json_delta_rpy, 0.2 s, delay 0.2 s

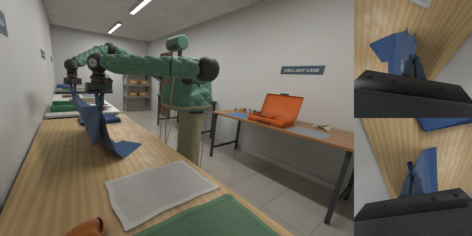R 840 -307 1100, 0 0 -100, -100 0 0, 6. L 840 311 1099, 0 0 -100, 100 0 0, 5. Base. Camera 1086 1147 1264, -65 -72 -24, -75 66 6

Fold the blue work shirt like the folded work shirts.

{"right": {"position": {"x": -0.6, "y": -0.1, "z": 1.1}}, "left": {"position": {"x": 0.0, "y": 0.0, "z": 1.6}, "grip": 0.06}}
